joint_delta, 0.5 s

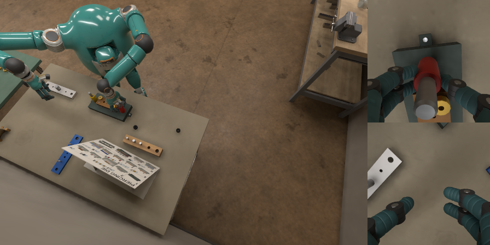R joints 78 113 -52 131 115 -89 36, 294 -368 1068, 0 0 -100, 100 8 0, 38, tips 0 -28 146, 12 27 147, -12 27 147. L joints 112 29 -96 85 -73 73 21, 454 -31 939, -1 1 -100, 59 -81 -2, 25, tips 0 21 145, 12 -21 147, -12 -21 146. Torso joints 473. Base. Camera 1140 157 1983, -38 13 -92, 37 93 -2

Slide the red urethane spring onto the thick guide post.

R500500500500500500500501t500500500i500500500m500500500 L500500500500500500500516t500508500i500492500m500492500 B500500500
